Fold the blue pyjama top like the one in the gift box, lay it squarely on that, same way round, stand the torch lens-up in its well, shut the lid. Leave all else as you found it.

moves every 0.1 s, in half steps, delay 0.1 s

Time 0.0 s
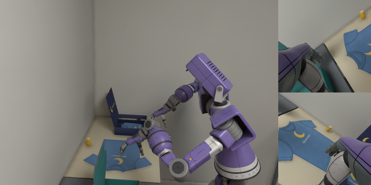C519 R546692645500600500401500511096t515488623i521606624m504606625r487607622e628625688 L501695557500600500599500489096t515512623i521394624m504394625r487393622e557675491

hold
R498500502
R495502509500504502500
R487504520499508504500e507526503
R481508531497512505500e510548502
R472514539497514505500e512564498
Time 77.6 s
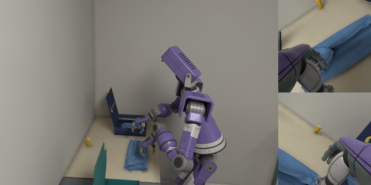C519 R510720670479598502402479507046t514516625i521577625m504577625r487578622e593688724 L530727608524597506597477488048t515485624i521422625m504422625r487421622e571695535

R502506463501486494500t501495500i500505500m500505500r500505500e478506491 L479472455496510511500t500502500i500498500m500498500r500498500
R502504459501484494500t500498500i500502500m500502500r500502500 L479470453494510513500t501503500i500498500m500498500r500497500e492458449
R502506457501484494500t500494500i500506500m500506500r500506500 L479472453494512511500t501503500i500497500m500498500r500497500e494456448
R501506455501482494500t500498500i500502500m500502500r500502500 L479472455496512511500m500498500
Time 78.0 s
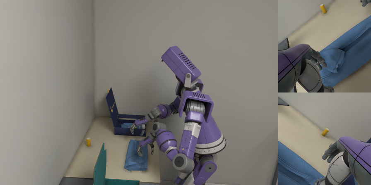C519 R510721662483599501402483496055t515512625i521582625m504582625r487583622e588689721 L525721599516599500597485481053t515487624i521419625m504419625r487418622e570687525

R501508455499482494500t500494500i500506500m500506500r500506500 L480480461497510509500t500503500i500497500m500497500r500497500
R501508455499482494500t500497500i500502500m500502500r500502500 L483484466499508506500
R501510455501482494500t500494500i500506500m500506500r500505500 L486488474499506504500t500503500i500498500m500498500r500498500
R501510455501482494500t500497500i500502500m500503500r500502500 L488490477501504504500i500498500m500498500r500498500
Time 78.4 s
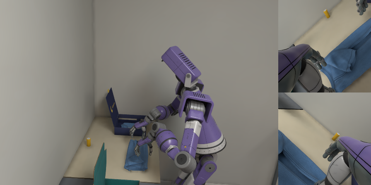C519 R511722653487599499402488484066t515507625i521587626m504587625r487588622e584692717 L521717591510599498596490474059t515490624i521416625m504416625r487415622e571680517

R502510457501484494500t500494500i500505500m500505500r500506500 L487492480501504504500i500498500
R502510459499486494500t500497500r500503500 L487494480501506504500t500502500i500498500m500498500r500498500
R500510464499486494500t500495500i500505500m500505500r500505500 L487494482501506504500
R501510465499488494500 L489494481501504504500t500502500i500498500m500498500r500498500
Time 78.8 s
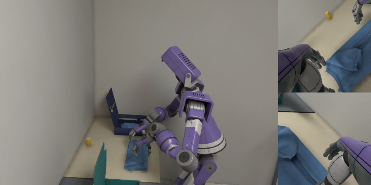C519 R511725644492600498404492473076t515501625i521592626m504592625r487593622e579693713 L518716587507600498595492471064t515492624i521414625m504414625r487413622e572675513

R502512471501490496500t500495500i500505500m500505500r500505500 L489494481500504502500
R503512477501492496500 L489496481500504502500t500502500i500498500m500498500r500498500
R502512484t500496500i500503500m501503500r500504500 L487496484501504504500
R500514486500496498500t500497500i500503500m501503500r500504500 L490496485501504504500t500502500i500498500m500498500r500498500
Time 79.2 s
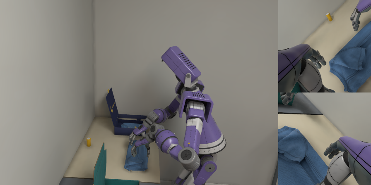C519 R512727638496600499406495466087t515496625i521598626m503598625r487598622e577695709 L516714583505600498595494468068t515494624i521412625m504412625r487411622e573670509

R500518486500496498500m500503500 L490496485500504502500
R500518488502496498500t500498500i500503500m500503500r500503500 L490496485502504502500t500502500m500498500
R500520488 L490496485502504502500i500499500r500499500
R500522488500498498500t500497500i499502500m500503500r500502500 L492496485500504502500t500502500i500498500m500498500r500498500
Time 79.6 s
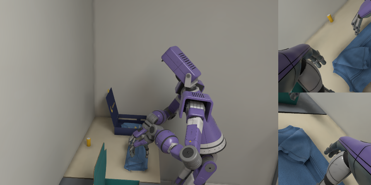C519 R512730636497600499407497464093t515493625i522601626m504601625r487602622e577695708 L513714580504600498594496465071t515496624i521410625m504410625r487410622e573666507

R500524490500498498500e497502494 L492496487500502502500
R501522492502498498500t500497499i500502499m500503499r500503500e495500497 L490496487500502502500t500502500
R501522494m500502500 L490496489500502502500i500499500m500499500r501499500
R501522494500498498500i500504499m500502500r500502500 L493498491500504502500t500502500i500498500m500498500r501498500
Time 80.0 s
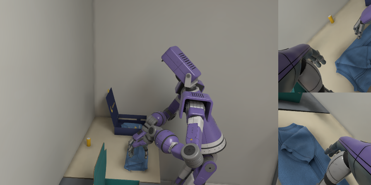C519 R512735634498600500407498462096t515490624i521601626m504604625r487605622e576696706 L511713577502600499593498463075t515498624i521409625m504408625r487408622e574662505

R501520496t500498499m500502500r500501500 L495498493
R499516496t500499500m500501500 L495498491502502502500t500502500r500498500
R500518498i500503499 L495498493i500499500m501499500
R500516500 L495500493t500502500i500498500m501498500r500498500
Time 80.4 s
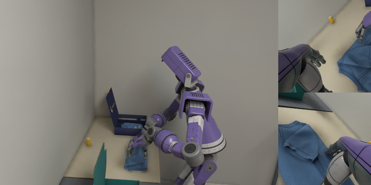C519 R512739633499600500408499462096t515488623i521604625m504606625r487607622e577697705 L510712575501600500592499461078t515500624i521407625m504407625r488406622e574659503

R500516500 L495498495500502500500
R500516500 L497498496t500502500i500498500m500498500
R500512500 L498498498r500499500
R502508500
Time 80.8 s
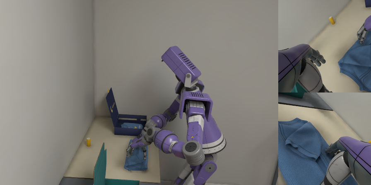C519 R512743633499600500408499462096t515488623i521606624m504606625r487607622e578698705 L509712574501600500592499460083t515502624i521404625m504405625r488404622e574657503

hold
R500504502
Rt501499500
hold
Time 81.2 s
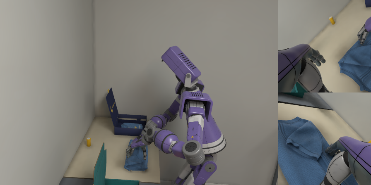C519 R512743633499600499408499462096t515488623i521606624m504607625r487607622e578698705 L509712574501600500592499460084t515503624i521404625m504404625r488404622e574657503

hold
R500502500500496500500m500499500
R498502500500492500500
R498502500500488500500
R496500499500484500500
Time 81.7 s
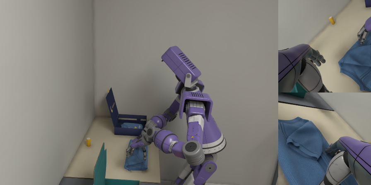C519 R511743633499600499409499458096t516487623i521606624m504606625r487607622e577697706 L509712574501600500592499460084t515503624i521404625m504404625r488404622e574658503

R496500499500482500500
R494500499500480500500
R494502499500478500500t499501500
R494500499500476500500
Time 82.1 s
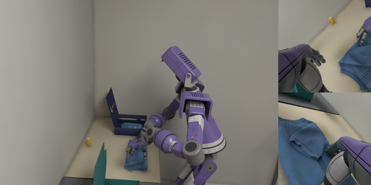C519 R511743633498600500415498447096t516487623i521606624m504606625r487607622e574694708 L509712574501600500592499460084t515503624i521404625m504404625r488404622e574658503

R494500499500474498500
R494500499500474498500t498500500m501500501
R494502499500476500500
R496502499500476500500t499500500m501501500
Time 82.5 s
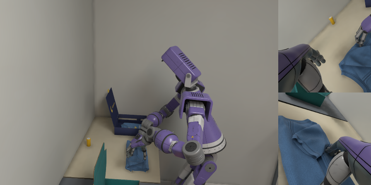C519 R510743632499600500425499434096t515488623i521606624m504606625r487607622e571691710 L509712574501600500592499460084t515503624i521404625m504404625r488404622e574658503

R496502499500478498500
R494502499500478498500
R496502499500480498500
R496502499500482500500t500501500
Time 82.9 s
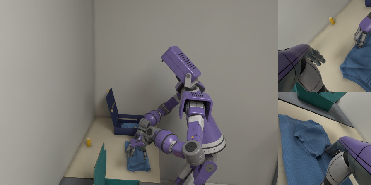C519 R508743632499600499438499421096t515488623i521606624m504606625r487607622e566687712 L509712574501600500592499460084t515503624i521404625m504404625r488404622e574658503

R498500498500486500500m500501500
R498500498500490500500
Rm500501500
hold
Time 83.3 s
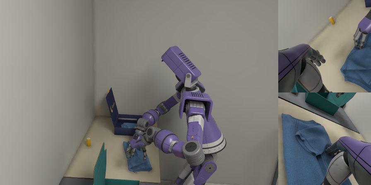C519 R508743632499600499445499417096t515488623i521606624m504606625r487607622e564686713 L509712574501600500592499460084t515503624i521404625m504404625r488404622e574658503

Rt501500500
Rt501501500m501502500
hold
R500502500t500502500
Rm500501500
Rt500503500
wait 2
Rt500501501m500501500
Rm500500499
Rm500499500
hold
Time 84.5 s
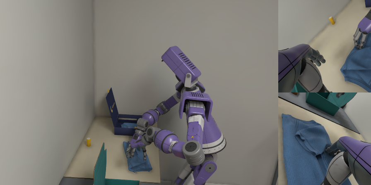C519 R508743632499600499445498416096t516492623i521606624m504607625r487607622e564686713 L509712574501600500592499460084t515503624i521404625m504404625r488404622e574657503

hold
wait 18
Rt499500499
hold
Rt499500500
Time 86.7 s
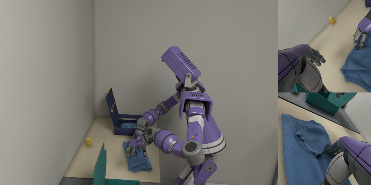C519 R508743632499600499445498416096t515492623i521606624m504607625r487607622e564686713 L509712574501600500592499460084t515503624i521404625m504404625r488404622e574658503

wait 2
R500500500t500504501i500496501m499495500r500498500
R500492500t500501500i500499500m499498500r500499500
R500484500t500502500i500499500m500497500r500499500
R500476498500502498500t500499500m501500500
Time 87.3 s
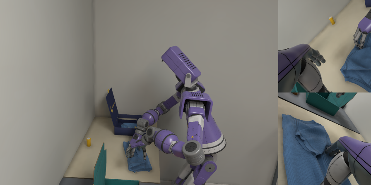C519 R508742632499600499445498416096t515494624i521604625m503604625r487605622e564685713 L509712574501600500592499460084t515503624i521404625m504404625r488404622e574658503

R500472498500504498500i500498501m501498500r500498500
R500472498500506500500t500497500i500499500m501500500r500499500
R500480500500508500500t500500501i500497501m500498500r500497500
R500488498500512500500e498500502
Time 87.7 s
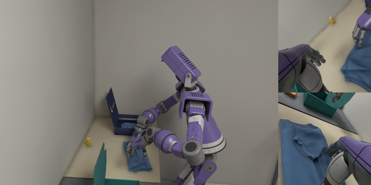C519 R508737632499600499442499418096t515491624i521602625m504603625r487604622e563685714 L509712574501600500592499460084t515503624i521404625m504404625r488404622e574657503

R500496498500514500500t500504500i500496500m500497500e502504498
R500498498500520500500t500504501i500498501m500499500r500497500
R499498496500528500500t500508501i500496501m500498500r500495500
R501500496500534500500t500503500i500497500m500496500r500496500
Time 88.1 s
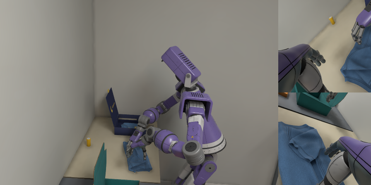C519 R508736631499600499433499426090t515495625i521600626m504601625r487600622e565687712 L509712574501600500592499460084t515503624i521404625m504404625r488404622e574657503

R501498496500536502500t500502500i500499500m500499500r500496500
R501500496500538502500t500497499i500502499m500498500r500499500
R501500496500540500500t500502499i500498499m500495500r500496500
R501500496502542500500r500496500
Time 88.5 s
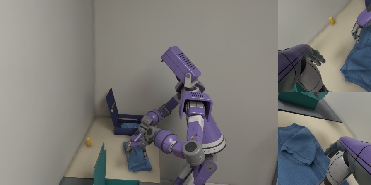C519 R508736631499600499416498447085t515498625i521598626m504598625r487596622e569693707 L509712574501600500592499460084t515503624i521404625m504404625r488404622e574658503

R501498496502540502500t500504500i500496500m500495500r500496500
R501500496500534502500t500505500i500495500m500495500r500496500
R501500496500530500500t500506500i500495500m500495500r500496500
R502500498500526500500i501495500m500495500r500496500
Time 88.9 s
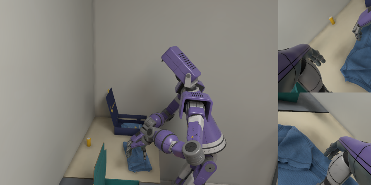C519 R508736630498600499404498471073t515503624i520591625m504591625r487591622e572698700 L509712574501600500592499460084t515503624i521404625m504404625r488404622e574658503

R502500498500520500500t500501500i501499500m500499500r500497500
R500504498500514502500t500506500i500496500m500498500
R500510498502510502500t500501500i500498500
R502518498502508500500t500505500i500497500e501504494
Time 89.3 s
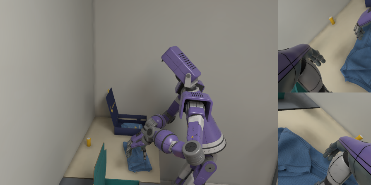C519 R508736629498600499401498484064t515508624i521587625m504587625r487587622e574700697 L509712574501600500592499460084t515503624i521404625m504404625r488404622e574658503

R502522498500506500500t499499500i500499500
R500526500500506500500
R500526500t500498500
R500522500500504500500t500499500
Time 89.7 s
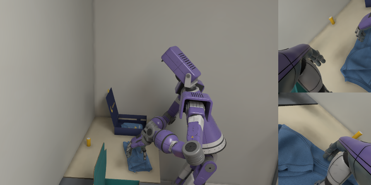C519 R508741629498600500401498489063t515509624i521586625m504586625r487587622e575701695 L509712574501600500592499460084t515503624i521404625m504404625r488404622e574658503

R500518500
hold
R502506500
hold
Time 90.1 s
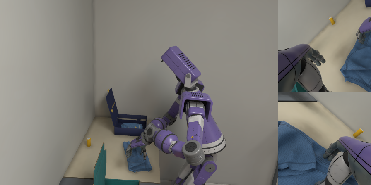C519 R508743629498600500400498491063t514508624i521586625m504586625r487587622e576701695 L509712574501600500592499460084t515503624i521404625m504404625r488404622e574657503

hold
Rt501498500i500502500m499501500r500501500
Rt501497500i500504500m499502500r500502500
R504504501t501495500i500505500m499504500r500503500
R506504501t502495500r500502500
R508504501t502492500i500505500m500506501r500503500
R508504501m500504501r500502500
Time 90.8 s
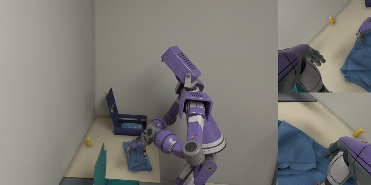C519 R509743629498600500400498491070t515506624i521590625m503590625r487590622e576701695 L509712574501600500592499460084t515503624i521404625m504404625r488404622e574658503

R508504501t501490500i500505500m501506500r500504500
R509504503t501491500i500502500m501505500
R509504503t501491499i500502500m501506500r500504500
R508504501t500491499i500502500m500507500r500505500
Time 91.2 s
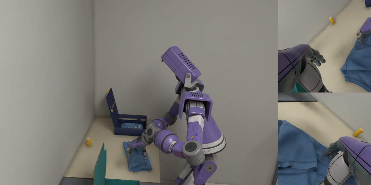C519 R510743629498600500400498491082t516499625i521595626m504595625r487593622e577701695 L509712574501600500592499460084t515503624i521404625m504404625r488404622e574658503

R508504501i500502500m500506499
R506504501t500493498i500503500m500506499r500504500
R504504501
R504504501t499497499
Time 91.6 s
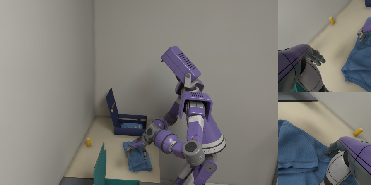C519 R511743629498600500400498491094t516491624i521598625m504602625r487599622e578702696 L509712574501600500592499460084t515503624i521404625m504404625r488404622e574658503

hold
Rt499500500m500499500
Rt499503501m500500501r500499500
Rt500511503i500496501m500497501r500495500
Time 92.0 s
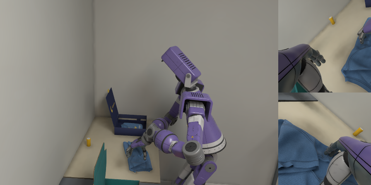C519 R511743629498600500400498491096t516490623i521599625m504603625r487600622e578702696 L509712574501600500592499460084t515503624i521404625m504404625r488404622e574658503

Rt500517503i500493501m500495501
R502502500500496500500t500518502i500492501m500494500
R500504500500494500500t500515502
R498506500500490502500i500496500m500497500r500499500
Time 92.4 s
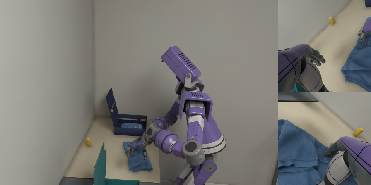C519 R512743629498600500401498489077t515503626i521592626m504598625r487595622e578701696 L509712574501600500592499460084t515503624i521404625m504404625r488404622e574658503

R498506500500488502500t500505500i500499500r500498500
R496506503500486502500t500502499i500501499m500500501
R496506503500486502500t499500499i500503500m500501500
R496506503500484500500r500498500
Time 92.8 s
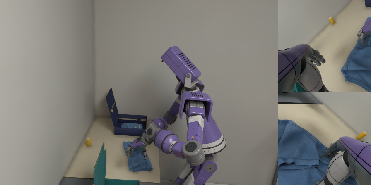C519 R511743629498600500402498480078t517502625i521592626m504597626r487593622e577700699 L509712574501600500592499460084t515503624i521404625m504404625r488404622e574658503

R496504503500482500500t498500500i500501500m500500499r500497500
R496504503500480502500t498500500
R496504503500478502500t498499499
R496504501500478500500i500501499
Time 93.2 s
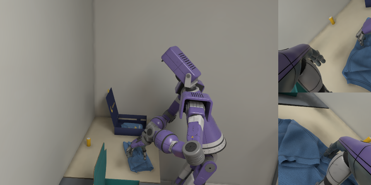C519 R511743629498600499405498469080t517500625i521593626m504597625r487591622e575699701 L509712574501600500592499460084t515503624i521404625m504404625r488404622e574658503

R496504501500478500500t498500500
R496504503500478500500t498501500i500499499m500499500r500499500e485482521
R496504503500478500500t498502500i500498500r500498500
R494504503500480500500
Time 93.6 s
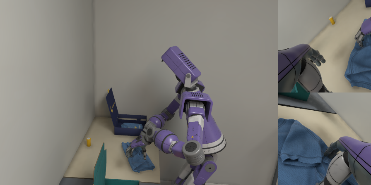C519 R510743629498600499412498453080t517500624i521593625m504595625r487590622e572695705 L509712574501600500592499460084t515503624i521404625m504404625r488404622e574657503

R496504501498482500500t498502500m500499500r500498500
R496502501500482502500t498503500
R496504503500482502500
R496504503500484500500i500499500m500499500
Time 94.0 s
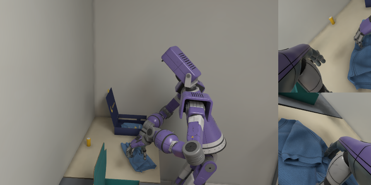C519 R509743629498600499417498444078t517500624i521592625m504594625r487588622e570693707 L509712574501600500592499460084t515503624i521404625m504404625r488404622e574658503

R498504502500486500500r500499500
R498504500500488500500t498502500i500498500
R498504500500492500500m500499500r500498500
Rt498503500
